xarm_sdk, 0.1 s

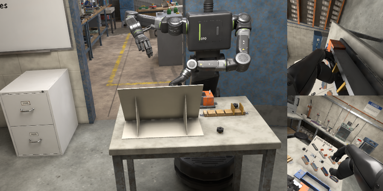R 361 -399 347, 37 26 -89, 89 16 42, 27, tips 14 26 125, 23 68 126, 6 67 125, -10 40 66, -21 39 59. L 344 -255 61, 56 -4 -83, 6 100 0, 24, tips 15 -28 124, 23 -69 125, 6 -66 126, -10 -40 65, -22 -40 58. Base. Camera 1897 -344 765, -91 -6 -40, -4 100 -7
right.set_servo_cartesian([360.8, -399.5, 346.6, 154.8, -10.2, 104.8])
right.set_gripper_position(235)
right.move_thumb(14.5, 25.9, 124.6)
right.move_index(23.1, 67.8, 125.9)
right.move_middle(6.2, 67.1, 125.1)
right.move_ring(-9.7, 40.3, 65.7)
right.move_little(-21.2, 39.4, 59.0)
left.set_servo_cartesian([343.8, -255.2, 60.9, -179.8, 33.9, 176.6])
left.set_gripper_position(216)
left.move_thumb(15.1, -28.2, 124.3)
left.move_index(23.3, -69.4, 125.4)
left.move_middle(6.3, -65.9, 125.5)
left.move_ring(-10.0, -40.2, 64.9)
left.move_little(-21.6, -39.5, 57.5)
base.move(0.0, 0.0, 0.0)

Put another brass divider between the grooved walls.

right.set_servo_cartesian([360.7, -399.5, 346.5, 154.8, -10.2, 104.8])
right.set_gripper_position(239)
right.move_thumb(14.6, 26.0, 124.6)
right.move_index(23.2, 68.2, 125.3)
right.move_middle(5.4, 67.4, 125.6)
right.move_ring(-9.7, 40.2, 64.8)
right.move_little(-21.0, 39.4, 59.1)
left.set_servo_cartesian([343.2, -255.3, 63.1, -179.9, 34.0, 176.4])
left.set_gripper_position(213)
left.move_thumb(15.1, -28.7, 124.5)
left.move_index(23.3, -68.4, 125.4)
left.move_middle(6.3, -66.0, 125.0)
left.move_ring(-10.1, -40.3, 65.8)
left.move_little(-21.6, -39.5, 59.5)
base.move(0.1, 0.0, 0.0)
